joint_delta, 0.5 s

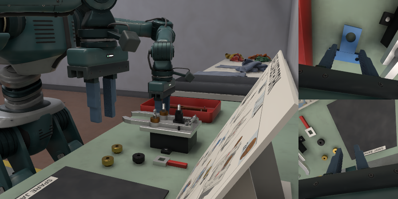R joints 95 57 -92 104 -86 91 -123, 452 -268 152, 0 0 -100, -15 -99 0, 27. L joints 84 33 -100 104 -98 78 -109, 427 107 32, 0 -1 -100, -1 -100 1, 51. Torso joints 425. Base. Camera 727 -672 294, -40 89 -24, 91 40 -2

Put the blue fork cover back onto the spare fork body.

L476494487485476478498500 B500500500
